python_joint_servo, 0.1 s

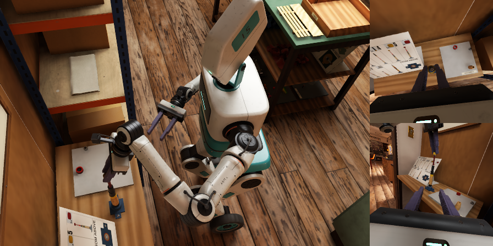R joints -19 35 -30 141 -144 22 -17, 342 6 140, 60 80 -10, 80 -60 0, 52. L joints 103 50 -74 101 -96 100 53, 531 260 295, 39 2 -92, 6 -100 0, 26. Torso joints 252. Base. Camera 387 796 1311, -12 -58 -81, -99 14 5
right.servo_j([-0.332, 0.606, -0.524, 2.469, -2.511, 0.380, -0.303])
right.gripper.move(0.052)
left.servo_j([1.800, 0.873, -1.299, 1.759, -1.670, 1.747, 0.916])
left.gripper.move(0.026)
torso.move(0.252)
base.move(0.000, 0.000, 0.000)

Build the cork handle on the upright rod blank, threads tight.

right.servo_j([-0.333, 0.609, -0.527, 2.464, -2.509, 0.372, -0.306])
left.servo_j([1.739, 0.916, -1.351, 1.832, -1.713, 1.657, 0.949])
left.gripper.move(0.000)
torso.move(0.254)
